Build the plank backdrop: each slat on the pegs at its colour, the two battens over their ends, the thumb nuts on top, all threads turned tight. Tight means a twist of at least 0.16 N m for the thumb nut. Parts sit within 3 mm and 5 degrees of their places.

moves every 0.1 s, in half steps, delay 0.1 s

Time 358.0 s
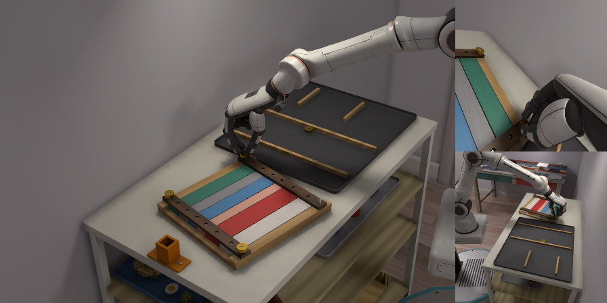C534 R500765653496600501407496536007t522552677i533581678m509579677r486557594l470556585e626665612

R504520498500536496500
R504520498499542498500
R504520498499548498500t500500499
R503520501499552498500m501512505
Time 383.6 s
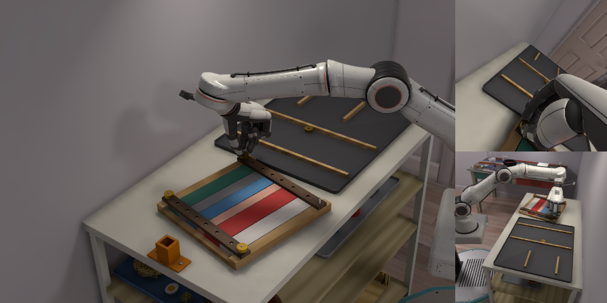C534 R499766652502600503561496579008t521552677i534581678m509582678r486557594l470556585e586696608

Rm500507504
hold
R501518497
hold
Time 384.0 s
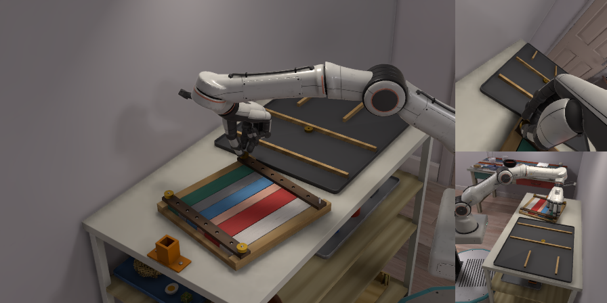C534 R500766653502600503562496578008t521552677i534581678m509581678r486557594l470556585e584698609

hold
R501514497t500499500
R502496499t500493500i500506500m500514504
R508476503t500488500i500512500m500522503
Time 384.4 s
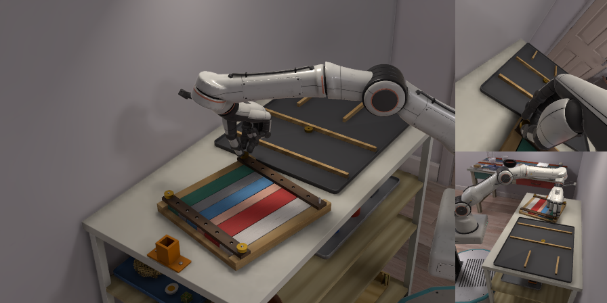C534 R500766652503600502562496578013t521550677i534583678m509587680r486557594l470556585e584699609

R523466519501496502500m500513499
R536468531501488502500m500500497
R534482529500476500500m500494497
R525492520498468501500m500495498
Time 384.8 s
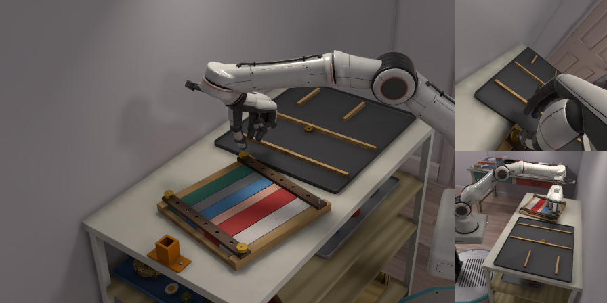C534 R504760657502600503557497582033t521541676i534593678m509597679r486557594l470556585e589691609

R522496517501466502500
R523496519501464502500
R526496522500464500500
R530496525500464500500
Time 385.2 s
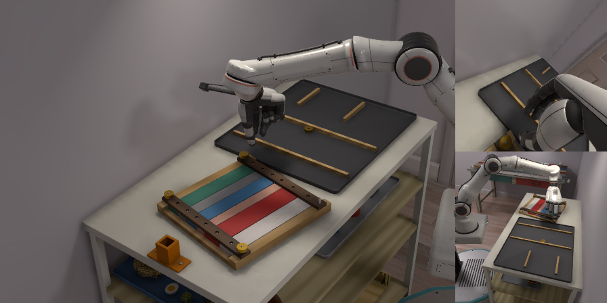C534 R510760661501600502529498596032t521540677i534593678m509594677r486557594l470556585e605676609

R532496526501464502500
R535496527501464502500
R536498531500464500500
R534498531500464500500
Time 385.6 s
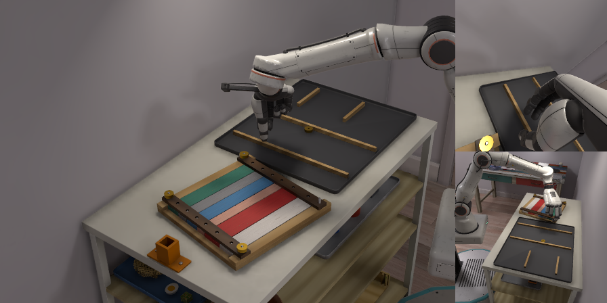C534 R516760667501600502505498600032t521540677i534593678m509594677r486557594l470556585e615669609

R536498531501464502500
R535496529501464502500
R535496529500466500500
R536498531500466500500
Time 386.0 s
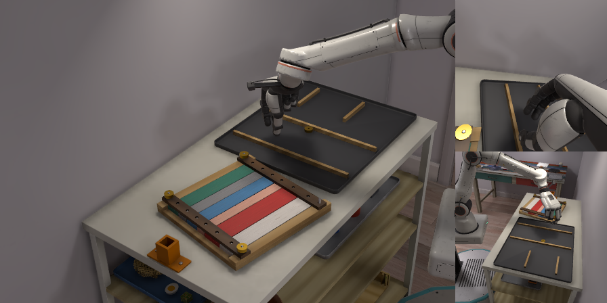C534 R523760673500600501477499597032t521540677i534593678m509594677r486557594l470556585e628664609

R534498531501464502500
R534498529501464502500
R535498529498464501500
R535498529498464501500
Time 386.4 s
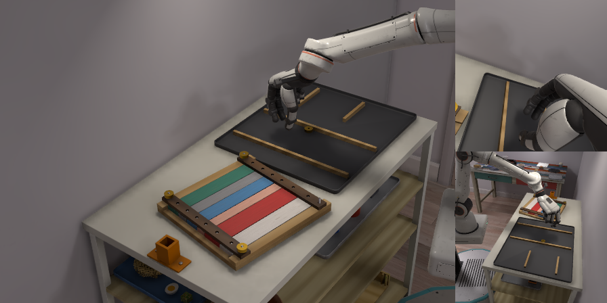C534 R530760680500600501451499587032t521540677i534593678m509594677r486557594l470556585e638661609

R535498529500466500500
R533498528500468500500
R530498527498468501500
R529498523498468501500
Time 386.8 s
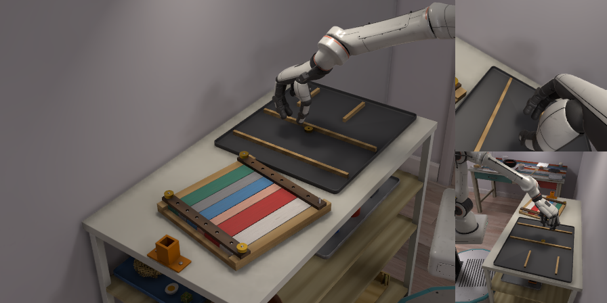C534 R537760686500600500429500571032t521540677i534593678m509594677r486557594l470556585e644659609

R526500522500468500500
R525500520500468500500
R523500519498466501500
R522500517498464501500
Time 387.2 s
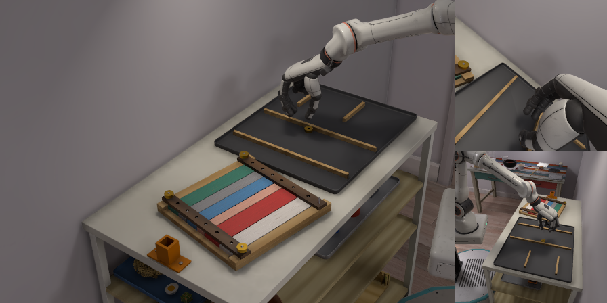C534 R543760691500600500414500551032t521540677i534593678m509594677r486557594l470556585e645659611

R520502518500466500500
R520504518500472500500
R523514519500482500500
R523534519500492500500
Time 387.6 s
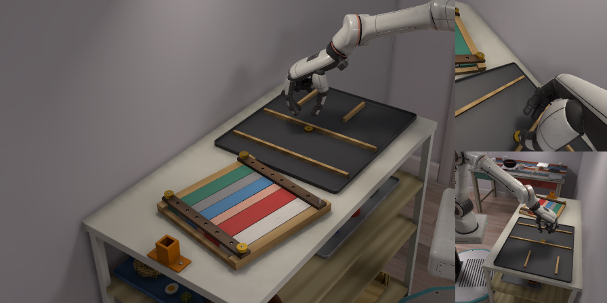C534 R547761695500600500405500530032t521540677i534593678m509594677r486557594l470556585e644660616

R519548514
R509546507
R503532501
R501514497500500500500
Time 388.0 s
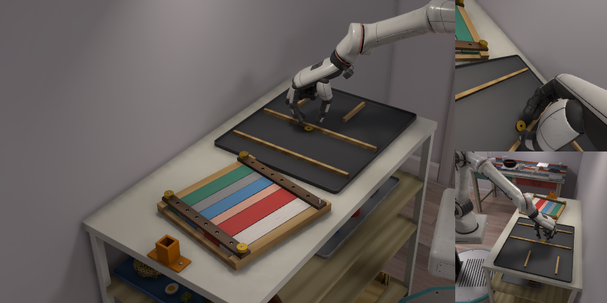C534 R550771698500600500404500528032t521540677i534593678m509594677r486557594l470556585e642662620

hold
hold
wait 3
R499498498
hold
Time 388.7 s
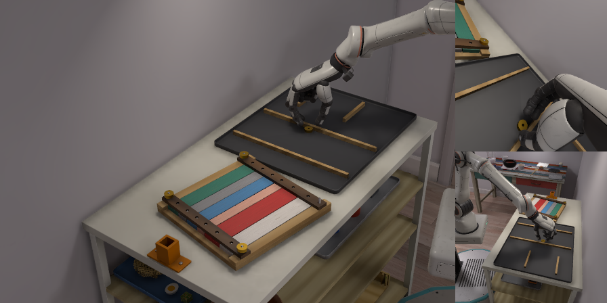C534 R551771698500600500404500528032t521540677i534593678m509594677r486557594l470556585e642662620

hold
hold
R501512497
R503526497
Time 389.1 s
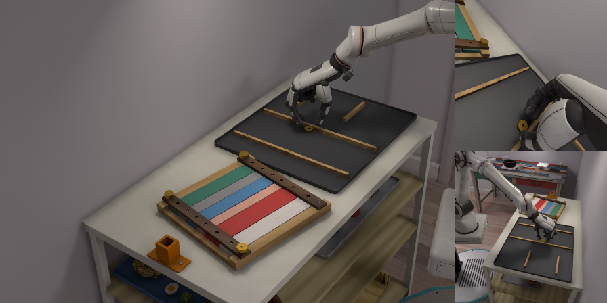C534 R550772698500600500404500528032t521540677i534593678m509594677r486557594l470556585e642662620

R503530497
R502524499
hold
R501524497501500502500
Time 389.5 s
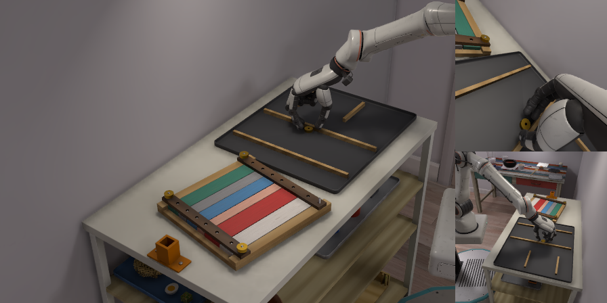C534 R550774697501600500404501529032t521540676i534593678m509594677r486557594l470556585e641662621

Rt500499501
hold
R500522500
R500510500t500498501
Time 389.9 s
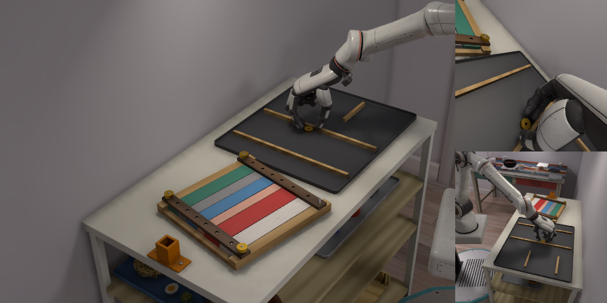C534 R551774697501600500404501529031t521541676i534593678m509594677r486557594l470556585e641662621

R501496497
R501482497t500498501
R502474499
R501478502
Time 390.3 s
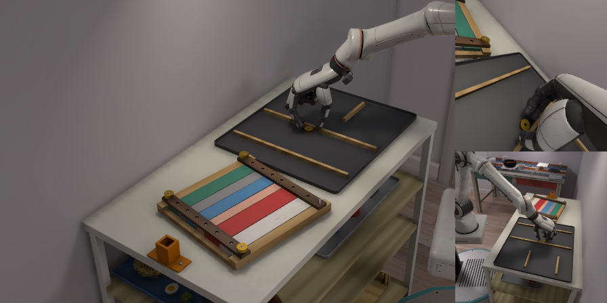C534 R550772697501600500404501529033t521539677i534593678m509594677r486557594l470556585e642662620

Rt500501499
hold
hold
R501476497
R501454497500498500500
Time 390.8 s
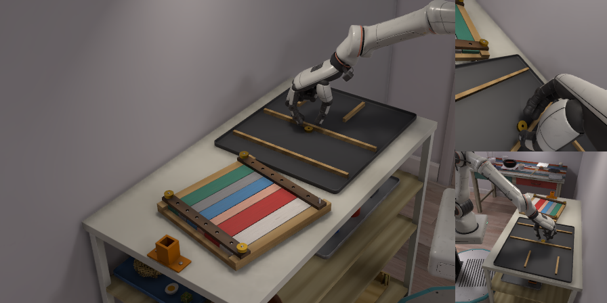C534 R550771697500600500404500529032t521540676i534593678m509594677r486557594l470556585e642661620

R502448499500490500500
R503458501500480500500
R503474501499472498500
R500490500499466498500
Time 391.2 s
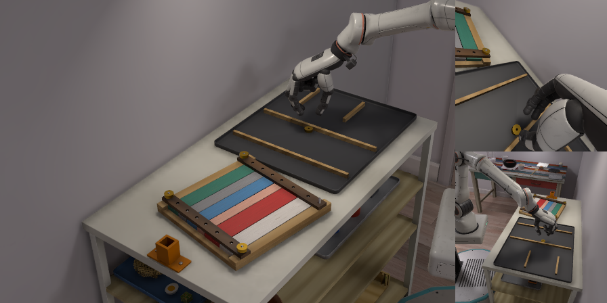C534 R550761697500600501402500521032t521540676i534593678m509594677r486557594l470556585e644661618

R501498502498464501500
R501500502498464501500
R501502502497464499500
R501510502497468499500
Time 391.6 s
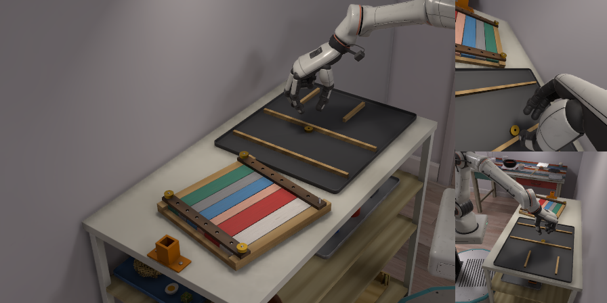C534 R550760698500600501400500494032t521540676i534593678m509594677r486557594l470556585e641663624

R503530501500478500500
R502548499500490500500
R501550497
R500536500
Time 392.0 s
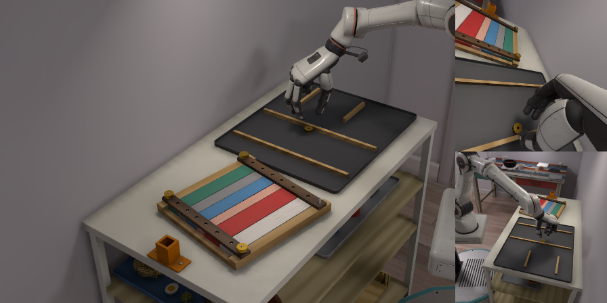C534 R550766698501600500403501477032t521540676i534593678m509594677r486557594l470556585e637666630

R502518499
hold
hold
hold
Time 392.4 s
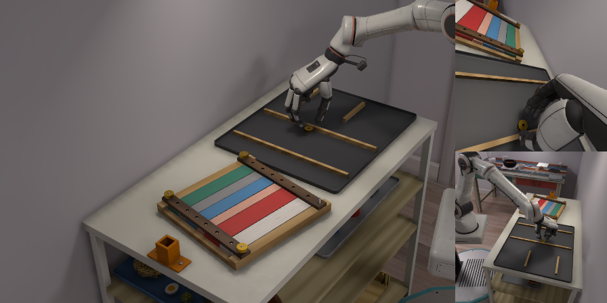C534 R550771698501600500403501477032t521540676i534593678m509594677r486557594l470556585e636667632

R501512497501498502500
R500526496
R501530497
R501524497
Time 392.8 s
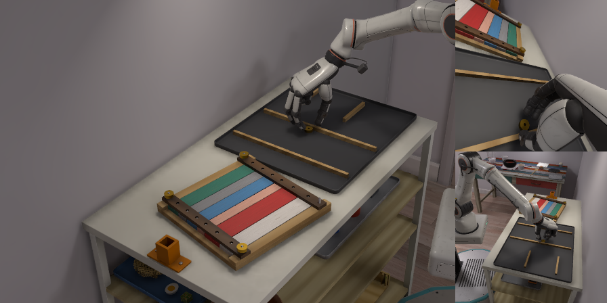C534 R550774698500600500403500476032t521540676i534593678m509594677r486557594l470556585e635667633

R501526497t500500501
hold
hold
R501510497t499499501
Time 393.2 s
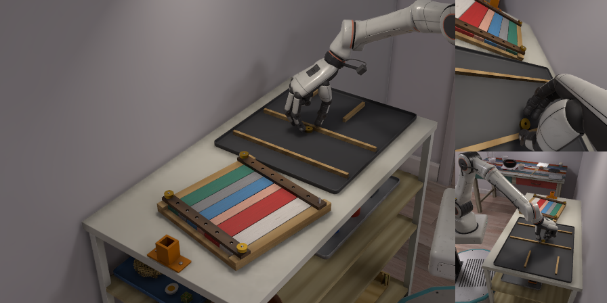C534 R550774698501600501403501476032t522540676i534593678m509594677r486557594l470556585e635667633

R501496497
R501484497
R502474499
R502480499
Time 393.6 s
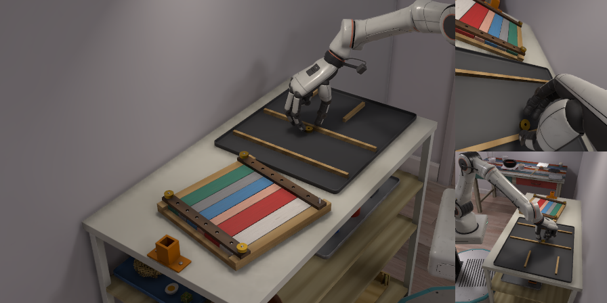C534 R550773697501600500403501476033t521540677i534593678m509594677r486557594l470556585e635667632

hold
hold
hold
R502476499
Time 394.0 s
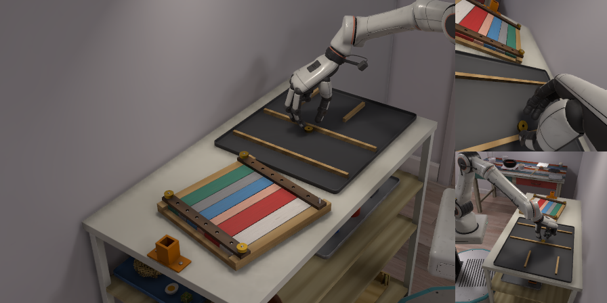C534 R550771697500600500403500476033t521539677i534593678m509594677r486557594l470556585e636667632

R501454497500502500500
R501448497500510500500
R501462497500518500500
R500476500500526500500
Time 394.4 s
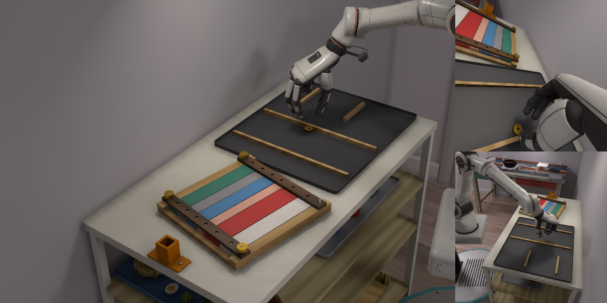C534 R550762697500600500401500483033t521539677i534593678m509594677r486557594l470556585e639664627

R501490497500532500500
R501496497500536500500
R502496499500536500500
R500496500502534499500
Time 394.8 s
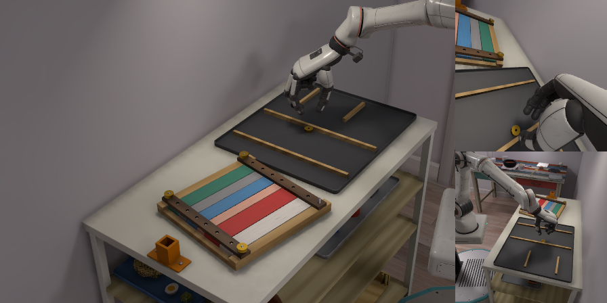C534 R550760697500600499400500507033t521539677i534593678m509594677r486557594l470556585e642662623

R500498500502534499500
R502498499502534499500
R503498497502534499500
R501496497503536501500
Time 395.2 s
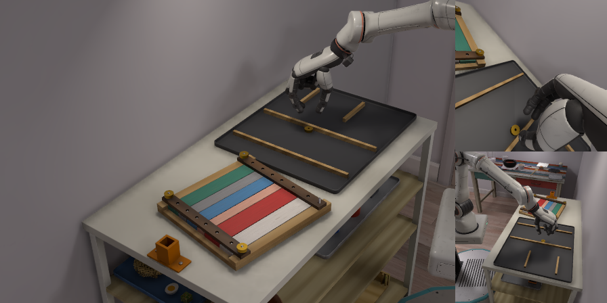C534 R550760698501600499406501533033t521539677i534593678m509594677r486557594l470556585e644661617

R500498500503536501500
R502498499500534500500
R502498499499534498500
R500498500502536499500
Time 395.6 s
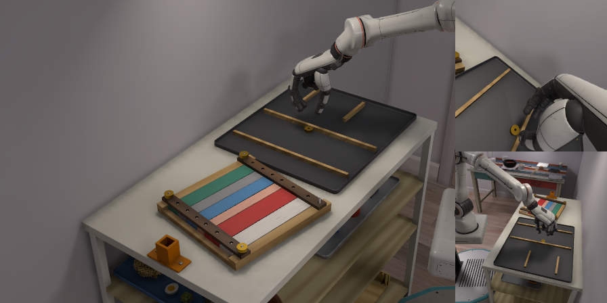C534 R550760698500600499418500557033t521539677i534593678m509594677r486557594l470556585e647659612

R500498500502536499500
R501498497502536499500
R502500499501534497500
R502500499501534497500
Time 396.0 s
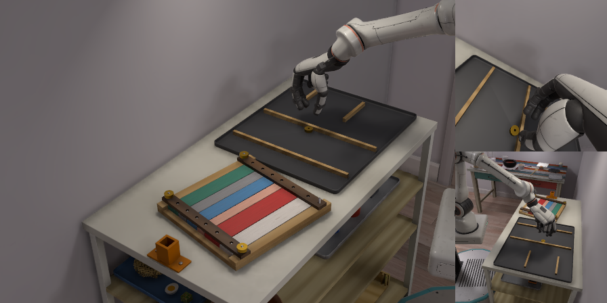C534 R550760697500600500437500577033t521539677i534593678m509594677r486557594l470556585e647659610

R501498502502536499500
R500498500500536500500
R502500499499536498500
R503500501501536497500
